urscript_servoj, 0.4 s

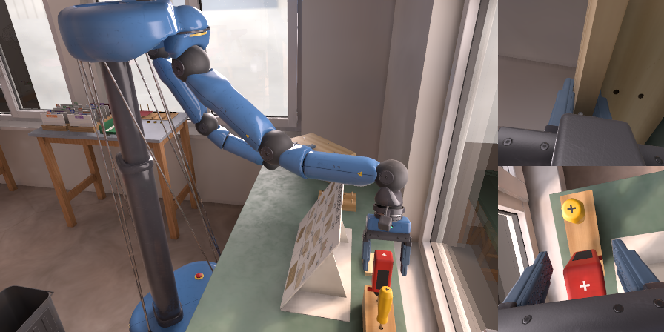R joints 62 49 47 -18 -88 -113, 321 -823 1009, -21 -27 -94, -77 64 -1, 76. L joints -38 21 45 -111 -48 31, 649 -39 935, 100 9 -3, -3 0 -100, 19. Torso joints 765. Base. Camera -235 -1308 1648, 36 81 -46, 90 -43 -6
servoj([1.0859, 0.8568, 0.8290, -0.3177, -1.5396, -1.9776]) # right
rq_move(49) # right
servoj([-0.6691, 0.3725, 0.7829, -1.9345, -0.8293, 0.5441]) # left
rq_move(202) # left
set_torso([0.765])
set_base([0.000, 0.000, 0.0000])

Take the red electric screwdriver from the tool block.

servoj([1.0861, 0.8578, 0.7401, -0.3193, -1.4546, -1.9504]) # right
servoj([-0.6681, 0.3760, 0.7710, -1.9527, -0.8409, 0.5552]) # left
rq_move(255) # left
set_base([0.000, 0.000, 0.0001])
